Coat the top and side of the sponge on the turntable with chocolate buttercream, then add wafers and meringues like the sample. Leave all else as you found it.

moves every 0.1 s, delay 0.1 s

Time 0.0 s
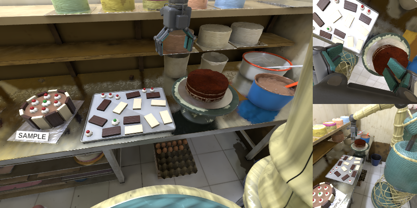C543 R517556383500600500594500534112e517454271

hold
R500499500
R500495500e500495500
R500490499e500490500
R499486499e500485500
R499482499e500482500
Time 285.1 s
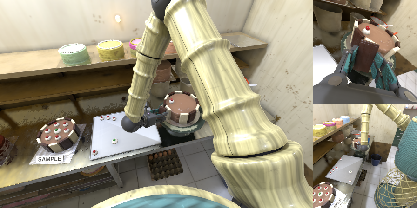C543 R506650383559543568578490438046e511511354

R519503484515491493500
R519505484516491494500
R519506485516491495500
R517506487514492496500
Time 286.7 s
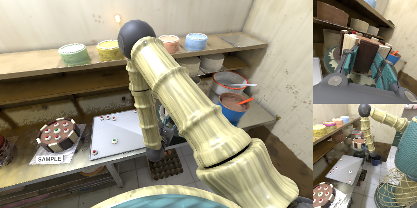C543 R524657378544505589590501456046e486538355

hold
R500501500500500500510
R500500499500500500508
hold
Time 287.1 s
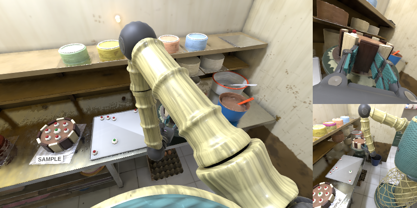C543 R524658379544505590590501456053e486539356

hold
hold
R498500496
R496501492501501500500
R495504491502501499500
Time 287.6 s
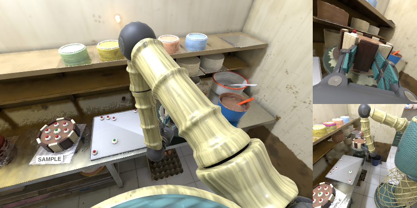C543 R523658378544505590590501456054e486539355

R495506492503501499500
R496506495503501499500
R498505497502501499500
R499503498
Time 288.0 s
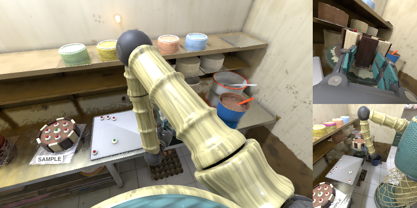C543 R522660375545501589589501455054e483544355

hold
hold
R500500500500500500462
hold
hold
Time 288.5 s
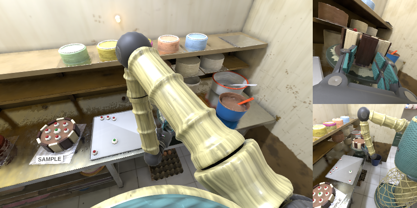C543 R522661375546500589589501454054e483546356

hold
hold
hold
R500499501
R502499505
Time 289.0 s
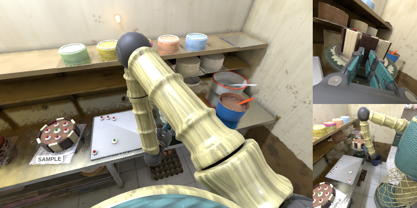C543 R522661375546500589589501454016e483546356

R505500508
R506500509
R505500509
hold
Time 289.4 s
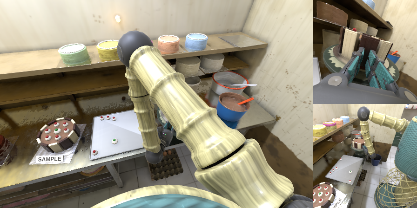C543 R523661378546500589589501454016e484545356

hold
hold
R492497490
R483494482498501500505
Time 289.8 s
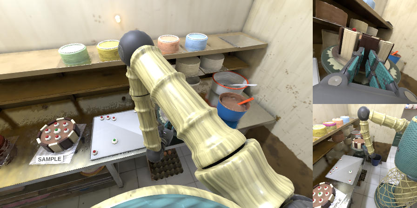C543 R524661379546500589589501454016e484545357

R470492485494502502500
R460492494491504504505e504467491
R453492503488505506500e514462493
R449495508486506507505
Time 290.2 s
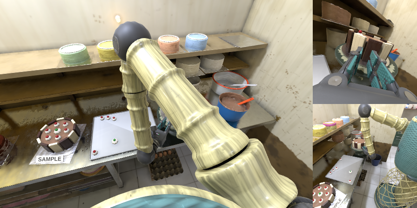C543 R512658374548509587588500452025e483537353

R448497511485506508500
R448500513485506508503
R449503516485505509500
R449506518485505511503
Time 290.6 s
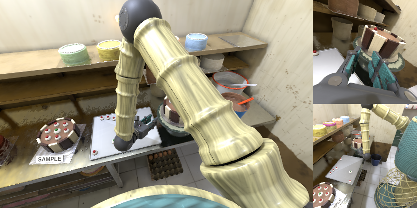C543 R490656378554532578583498444033e491524352

R450509520485506511500
R452511521485506511500
R453514522486505512500
R454516524486505513504
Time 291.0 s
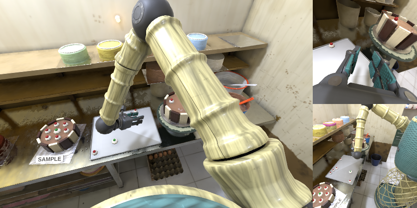C543 R468659385554556563578497437036e499525356

R456518525486505514500
R457520527487505514500
R459522527488505514500
R459523528488505514500
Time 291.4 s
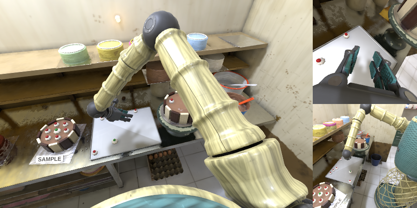C543 R448666396546576545573497432040e504536364

R461524529489505514500
R463526530489505515503
R464528531490505515500
R466528530491504515500
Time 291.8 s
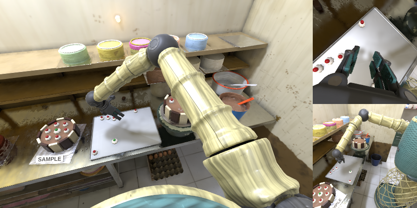C543 R429678410530592525567498425043e506559371

R473523524493503513500
R481517518495502509500
R489511511497501506500
R494506506499501504500
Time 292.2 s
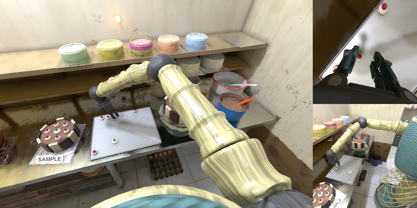C543 R419686418518597514563500423043e506571372

R497502503
hold
hold
hold
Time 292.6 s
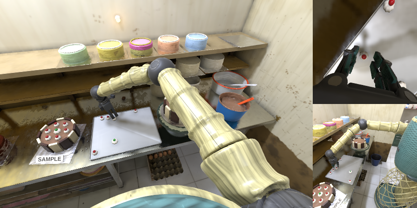C543 R417688420514598513563501422043e506574372

R502508501
R503516502
R503520503
R502519503
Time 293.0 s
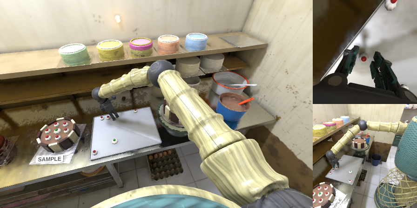C543 R418692421514598513563501422043e506576372

R502514501
R502509500
R501503501
hold
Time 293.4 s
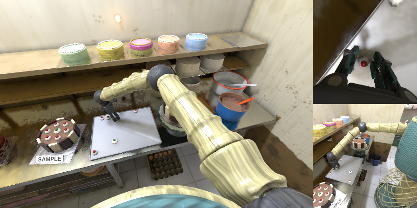C543 R419698421514598513563501422043e505581372

hold
R500500499500500500485
hold
R500500500
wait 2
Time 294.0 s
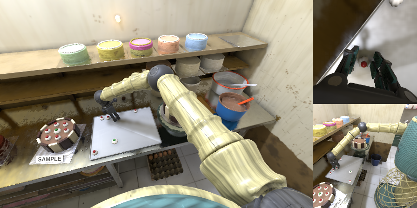C543 R419698422514598513563501422043e505581372

hold
hold
R500499500500500500496
R500498500
R499492499
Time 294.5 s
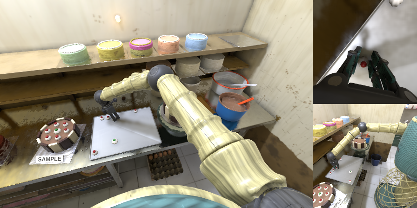C543 R419698422514598513563501422030e505581372

R498484497
R501470495
R507459491501499499500
R519456489501499498500
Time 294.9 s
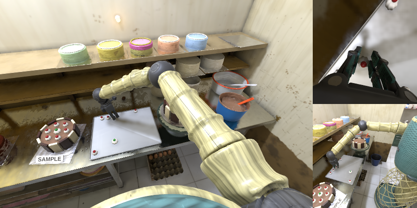C543 R419691420514598513563501422030e507575372

R531460486501499498500
R537464486501499498500
R540465486502499497500
R542466486501499497500
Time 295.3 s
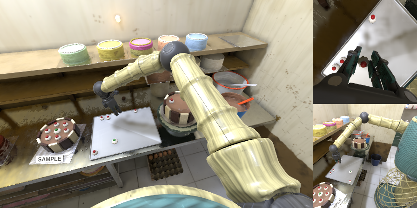C543 R430673415516597517564503424030e520556374

R542467486501499497500
R542468487501499497500e535463495
R543469487501499497500
R544470487501499498500
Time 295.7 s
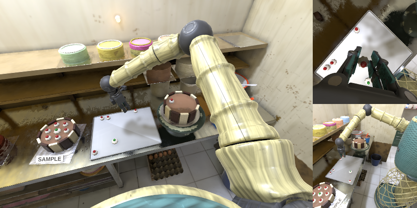C543 R448659409518596521566503425030e536540374

R545472488500499498500
R547473489500499498500
R548475490500499499500
R549476491499498499500
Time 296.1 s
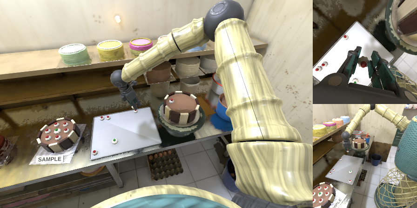C543 R467646404520595523568504427030e555527370

R550478491499498499500
R551481492499499500500
R552483493498499500500
R553486495498498500500
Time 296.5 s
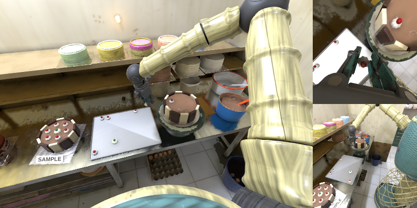C543 R489637400519595523570504428030e578519363

R553490496497498501500
R554494498496498502500
R554497499496498502500
R548500500496498502500e552516478
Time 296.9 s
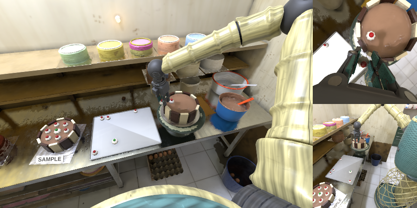C543 R512632399516597520572503431030e604520354

R539502501497498502500e542517481
R525503501498499501500e526512488
R512501501499500500500
hold
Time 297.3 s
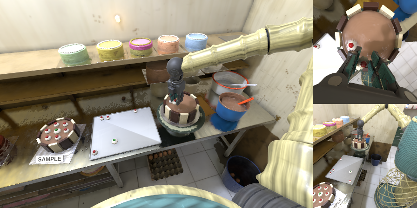C543 R529632399512598516574502433030e622526346

R500499499
hold
hold
hold
